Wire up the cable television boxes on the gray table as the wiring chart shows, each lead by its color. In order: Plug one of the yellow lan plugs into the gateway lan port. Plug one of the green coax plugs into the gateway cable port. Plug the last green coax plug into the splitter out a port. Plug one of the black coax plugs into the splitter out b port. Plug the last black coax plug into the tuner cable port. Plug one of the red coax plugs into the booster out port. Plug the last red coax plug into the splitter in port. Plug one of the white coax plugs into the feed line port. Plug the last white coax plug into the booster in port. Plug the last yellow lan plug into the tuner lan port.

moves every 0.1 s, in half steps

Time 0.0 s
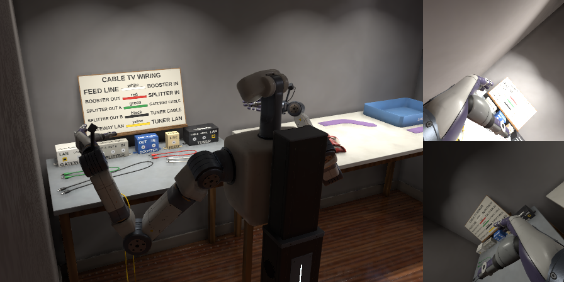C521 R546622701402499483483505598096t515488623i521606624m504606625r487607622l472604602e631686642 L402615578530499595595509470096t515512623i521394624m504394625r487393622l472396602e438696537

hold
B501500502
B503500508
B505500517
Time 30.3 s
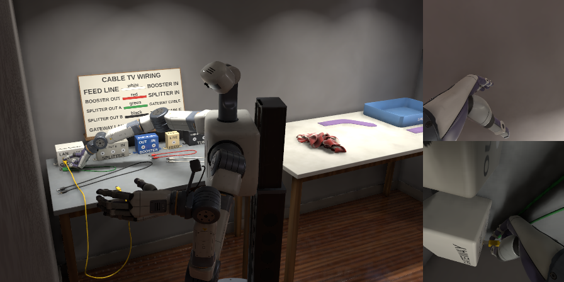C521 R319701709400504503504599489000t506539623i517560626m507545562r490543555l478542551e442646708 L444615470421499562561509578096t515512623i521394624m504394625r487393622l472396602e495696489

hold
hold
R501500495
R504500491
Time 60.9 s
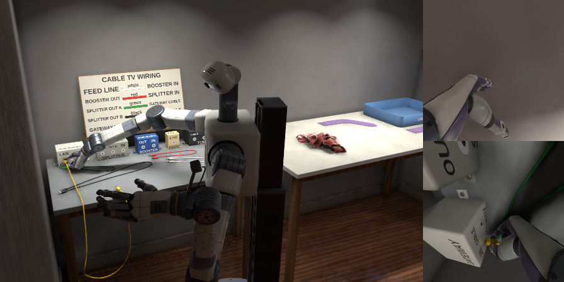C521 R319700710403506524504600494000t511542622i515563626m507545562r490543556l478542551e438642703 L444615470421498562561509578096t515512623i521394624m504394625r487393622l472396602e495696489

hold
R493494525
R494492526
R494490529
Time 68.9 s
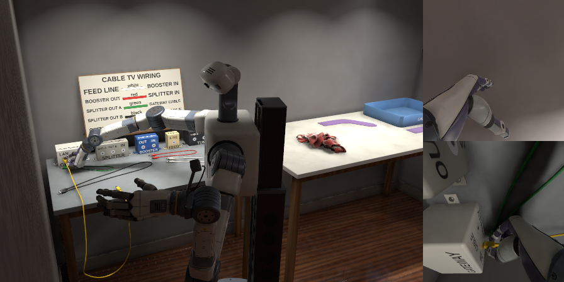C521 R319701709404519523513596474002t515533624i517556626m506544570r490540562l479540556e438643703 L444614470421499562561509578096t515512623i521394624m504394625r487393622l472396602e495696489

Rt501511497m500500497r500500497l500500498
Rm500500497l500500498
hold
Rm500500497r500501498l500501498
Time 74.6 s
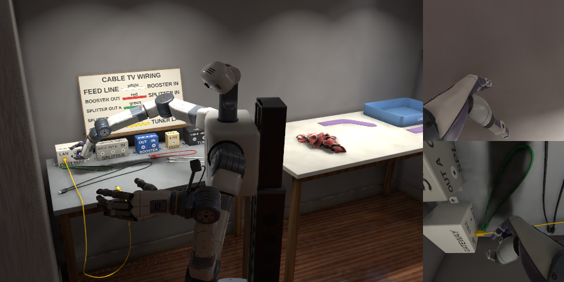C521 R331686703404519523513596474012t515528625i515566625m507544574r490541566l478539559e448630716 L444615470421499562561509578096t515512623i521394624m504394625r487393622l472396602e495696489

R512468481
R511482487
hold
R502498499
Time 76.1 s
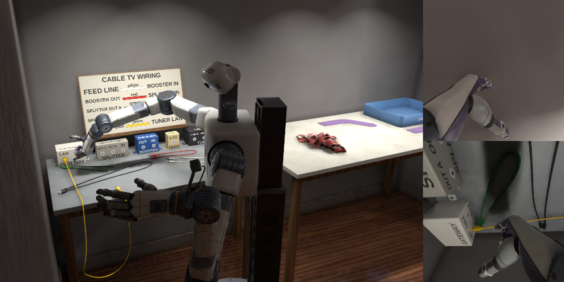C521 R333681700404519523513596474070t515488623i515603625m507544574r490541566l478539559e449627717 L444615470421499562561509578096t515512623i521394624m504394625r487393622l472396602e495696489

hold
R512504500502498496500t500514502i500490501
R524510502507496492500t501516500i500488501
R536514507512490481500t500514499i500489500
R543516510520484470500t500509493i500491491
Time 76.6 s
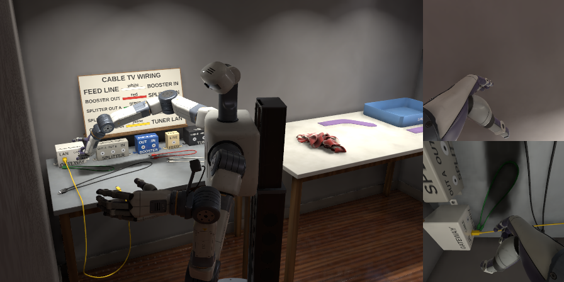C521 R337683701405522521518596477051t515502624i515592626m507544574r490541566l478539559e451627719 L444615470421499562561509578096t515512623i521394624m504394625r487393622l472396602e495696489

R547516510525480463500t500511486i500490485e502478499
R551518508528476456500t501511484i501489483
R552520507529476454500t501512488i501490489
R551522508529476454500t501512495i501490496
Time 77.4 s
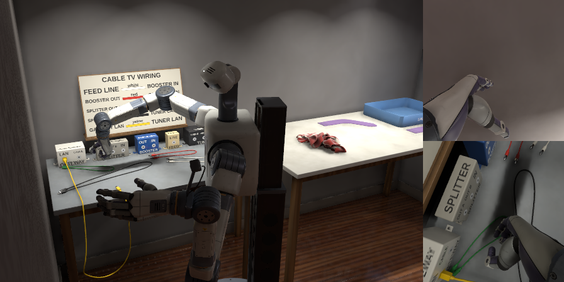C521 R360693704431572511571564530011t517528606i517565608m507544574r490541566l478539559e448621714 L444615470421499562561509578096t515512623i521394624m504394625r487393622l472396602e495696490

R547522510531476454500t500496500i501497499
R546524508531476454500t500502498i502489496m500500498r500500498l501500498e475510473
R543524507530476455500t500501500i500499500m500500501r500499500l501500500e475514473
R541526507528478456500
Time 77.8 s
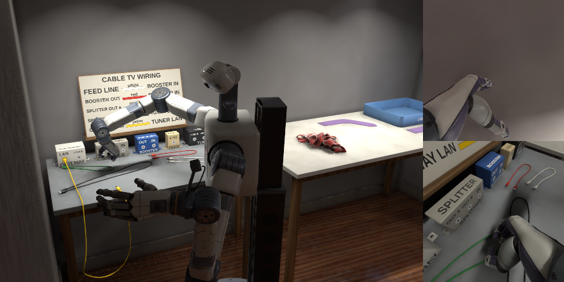C521 R371698706455588518579530554006t517530606i519558605m507544573r490540565l479539558e443622709 L444615470421499562561509578096t515512623i521394624m504394625r487393622l472396602e495696489

R534524506525480463500r500500501l500500501
R525524504519486473500
R518520503514490480500
R513516502510492485500
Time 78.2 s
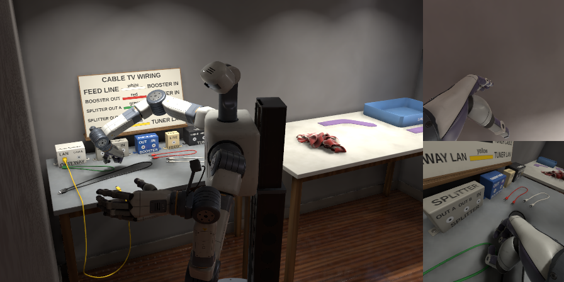C521 R377703707472592526576504565008t518530606i518563607m507544575r490540566l479539559e439624704 L444615470421499562561509578096t515512623i521394624m504394625r487393622l472396602e495696489

hold
hold
hold
R500510500
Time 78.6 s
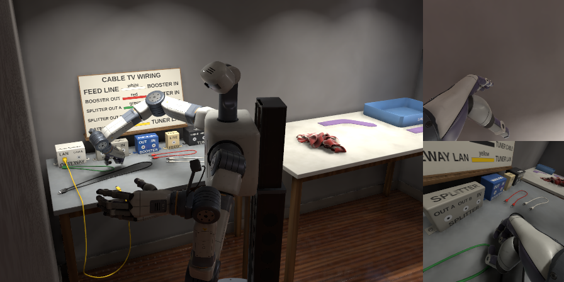C521 R378704707475593528575500567008t518530606i518563607m507544575r490540566l479539559e438625704 L444615470421499562561509578096t515512623i521394624m504394625r487393622l472396602e495696489

R501522502
R502532503
R502536503
R504530502
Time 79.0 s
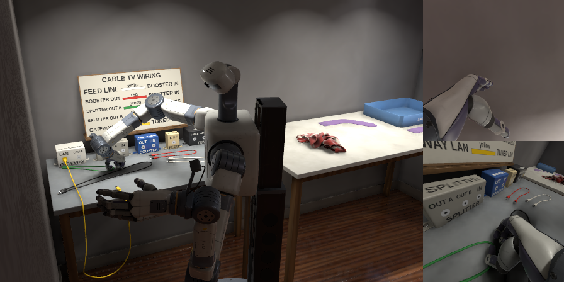C521 R378711708475593528575500567008t518530606i518563607m507544575r490540566l479539559e438628703 L444615470421499562561509578096t515512623i521394624m504394625r487393622l472396602e495696489

R503520501e499520503
R501510502
R501508502i499501500
hold
Ri499501501
Rt499500501
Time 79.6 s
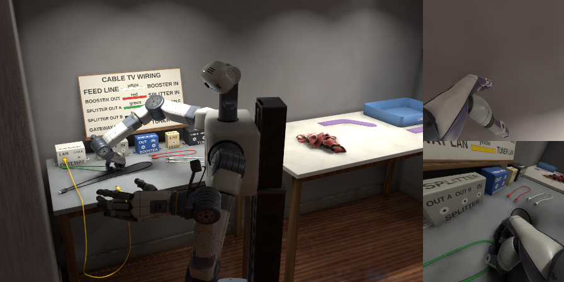C521 R379712708475593528575500567008t518530606i518563607m507544575r490540566l479539559e438630703 L444615470421499562561509578096t515512623i521394624m504394625r487393622l472396602e495696490

Rt499505501i500496501
hold
Ri500495500
Ri501495500
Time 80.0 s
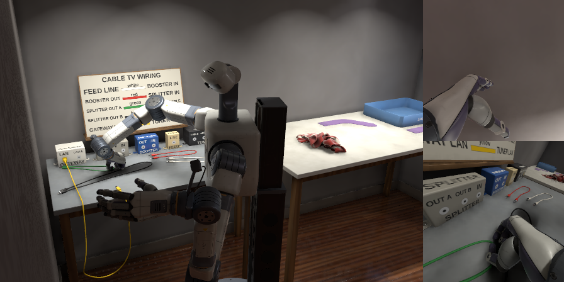C521 R379712708475593528575500567002t518534606i518559608m507544575r490540566l479539559e438630703 L444615470421499562561509578096t515512623i521394624m504394625r487393622l472396602e495696489

Ri501495500
Rt499497500i500496500
Ri500496500
Rt500498500i500500501
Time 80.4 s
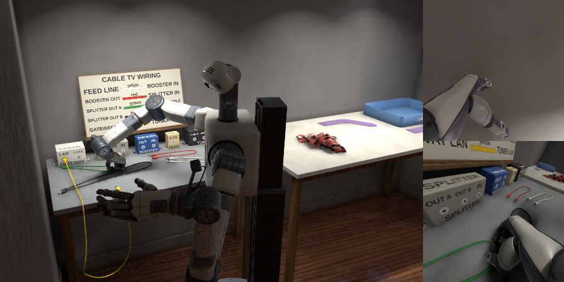C521 R379712708475593528575500567000t518534606i519554607m507544575r490540566l479539559e438630703 L444615470421499562561509578096t515512623i521394624m504394625r487393622l472396602e495696489

Rt500502499i500499499m500500499r500500499
Rt500506498i500497498m500500497r500500497l500500498
Rt500507497i501495497l501500497
Rm500500497r500500497
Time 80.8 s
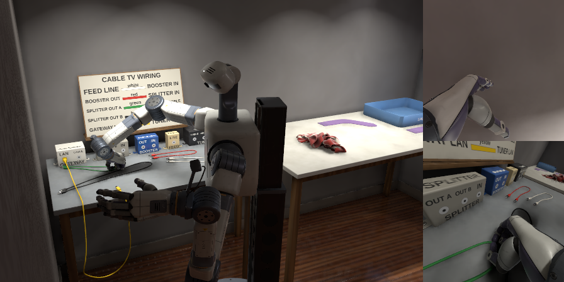C521 R379713708475593528575500567000t518537604i519552606m507544572r490540564l479539557e438630703 L444615470421499562561509578096t515512623i521394624m504394625r487393622l472396602e495696489

Rt500505499i501496499m500500497r500500497l501501497
Rm500500497r500500497
Rm500500497r500500497l500500498
Rt500506498i500495498m500500497r500500497l500500498
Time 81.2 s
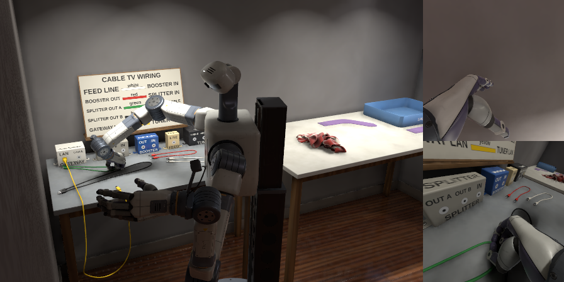C521 R379712708475593528575500567000t518537605i520552606m507544568r490540560l479540555e438630703 L444615470421499562561509578096t515512623i521394624m504394625r487393622l472396602e495696489

Rm500500497l500500498
R500504500m500500497r500501497l500501498
R509494499m500500497l500501498
R520482498i501494497m500500497
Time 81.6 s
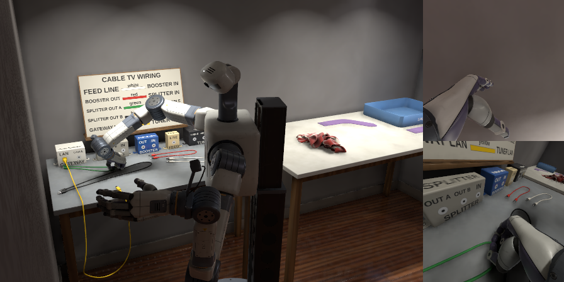C521 R380712708475593528575500567000t518537606i519552607m507544565r490541557l479541552e438630704 L444615470421499562561509578096t515512623i521394624m504394625r487393622l472396602e495696489

R541474495i501495498m500501498r500501499l500501499
R562474492t500503499i501497499
R578486492m500501501r499502500
R582498490t500504498i500496498r499501500l500500501
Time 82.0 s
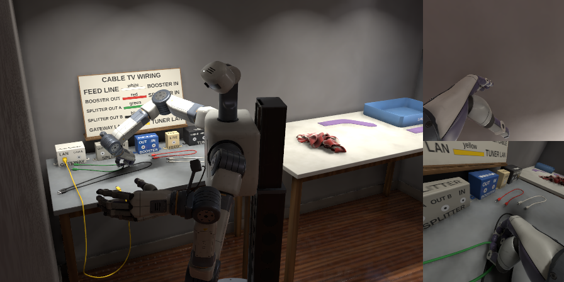C521 R393707706474593528574500567000t518537606i520552608m507545564r490542557l478541551e445625712 L444614470421499562561509578096t515512623i521394624m504394625r487393622l472396602e495696489

R574508492t500505498i500496498
R562516492t500504498
R541520495t500505498m500500499
R521518497t500503498i501497498m500499500
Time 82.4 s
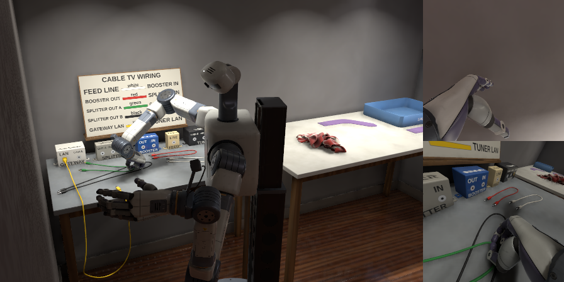C521 R404710705474593528574500567000t518537606i519552608m507545564r490543557l478541552e450626718 L444614470421499562561509578096t515512623i521394624m504394625r487393622l472396602e495696489

R506512499m500499501r500500501
hold
Rl501500501
Rm500500501
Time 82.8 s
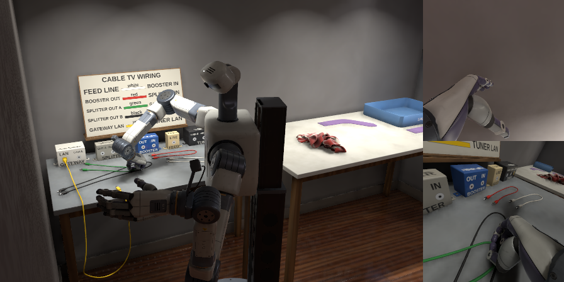C521 R405712705475593528575500567000t518537606i520552608m507544565r490542558l478541552e450627718 L444615470421499562561509578096t515512623i521394624m504394625r487393622l472396602e495696489

R500500500
Rt500503499i500498499m500500502r500499501l501499501
Rt500498500i499505500m499500504r500500502l500500502
Rt499493501i498511500m499499507r501497504l501498505
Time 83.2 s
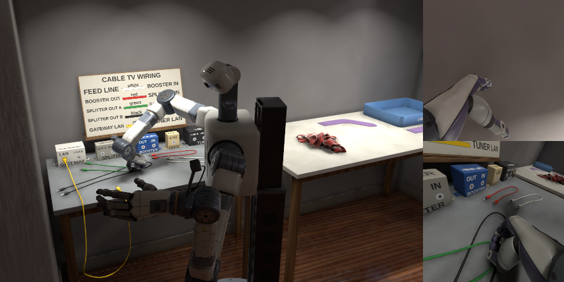C521 R405712705475593528575500567000t518537606i519552608m507544567r490542559l479541554e450627718 L444615470421499562561509578096t515512623i521394624m504394625r487393622l472396602e495696489

Rt499491501i498513500m500500507r500498504l500500504
Rm500500505r500498504
Rt500497500l500500502
Rr500500502l500499502
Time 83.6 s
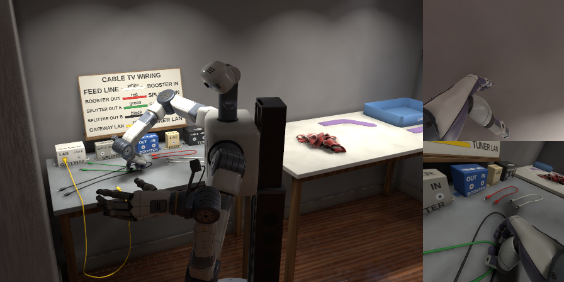C521 R405712705475593528575500567011t517529607i517565608m506544574r490540564l479540558e450627718 L444615470421499562561509578096t515512623i521394624m504394625r487393622l472396602e495696489

Rr500500502
hold
R500498500r500501501
R500492500e498490497
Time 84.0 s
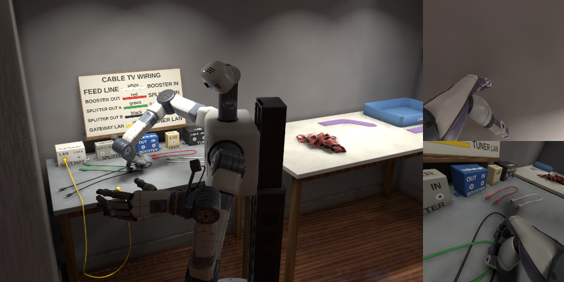C521 R405711705475593528575500567011t517529607i517565608m506544574r490540566l478539559e450627718 L444615470421499562561509578096t515512623i521394624m504394625r487393622l472396602e495696489

R500484500
R500470500
R500454500
R500452500
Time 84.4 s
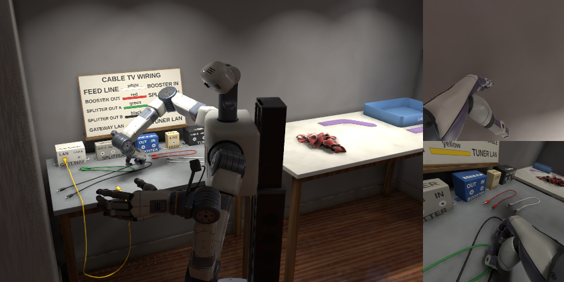C521 R405705705475593528574500567011t517529607i517565608m506544574r490540566l478539559e452623719 L444615470421499562561509578096t515512623i521394624m504394625r487393622l472396602e495696489

R500460500
R500476500
R500490500
R500498500
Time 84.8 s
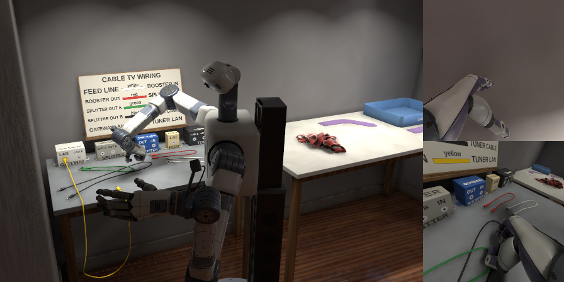C521 R405700705475593528575500567011t517529607i517565608m506544574r490540566l478539559e453621720 L444615470421499562561509578096t515512623i521394624m504394625r487393622l472396602e495696489

hold
hold
hold
hold
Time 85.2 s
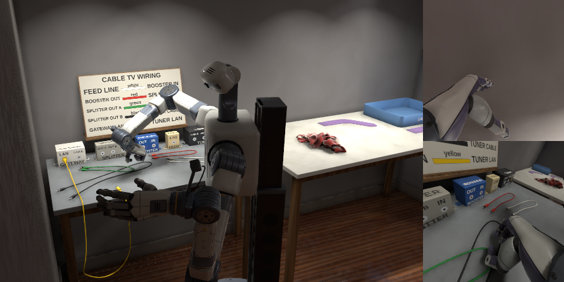C521 R405700705475593528575500567011t517529607i517565608m506544574r490540566l478539559e453621720 L444615470421499562561509578096t515512623i521394624m504394625r487393622l472396602e495696489

hold
hold
hold
hold
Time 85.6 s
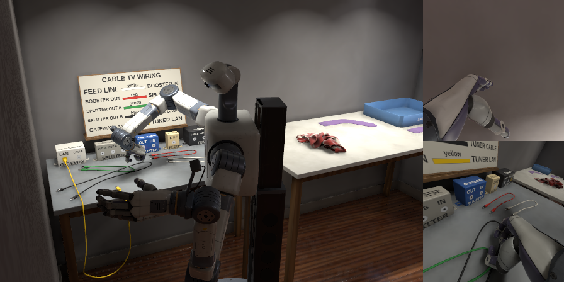C521 R405700705475593528575500567011t517529607i517565608m506544574r490540566l478539559e453621720 L444615470421499562561509578096t515512623i521394624m504394625r487393622l472396602e495696489

hold
hold
hold
hold
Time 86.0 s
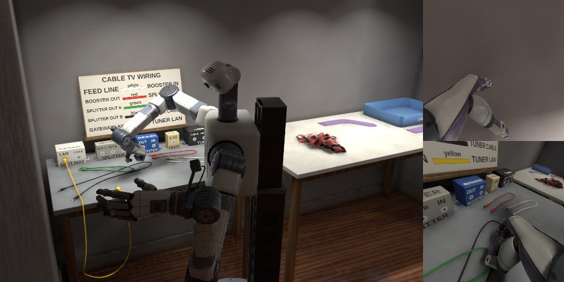C521 R405700705475593528575500567011t517529607i517565608m506544574r490540566l478539559e453621720 L444615470421499562561509578096t515512623i521394624m504394625r487393622l472396602e495696489

hold
hold
hold
hold
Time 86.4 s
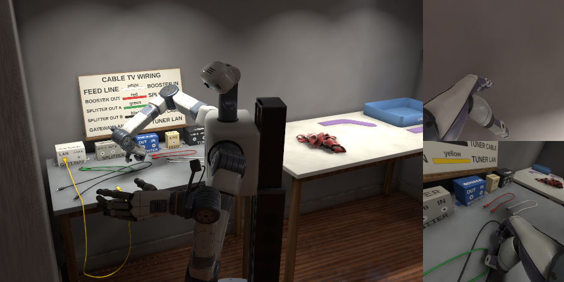C521 R405700705475593528575500567011t517529607i517565608m506544574r490540566l478539559e453621720 L444615470421499562561509578096t515512623i521394624m504394625r487393622l472396602e495696489

hold
hold
hold
hold
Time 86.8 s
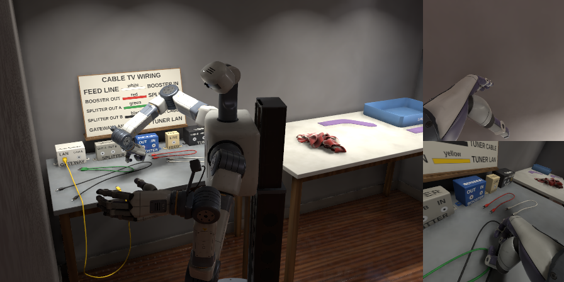C521 R405700705475593528575500567011t517529607i517565608m506544574r490540566l478539559e453621720 L444615470421499562561509578096t515512623i521394624m504394625r487393622l472396602e495696489

hold
hold
hold
hold
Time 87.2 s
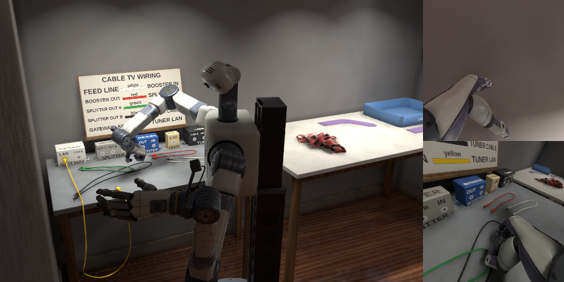C521 R405700705475593528575500567011t517529607i517565608m506544574r490540566l478539559e453621720 L444615470421499562561509578096t515512623i521394624m504394625r487393622l472396602e495696489

hold
hold
hold
hold
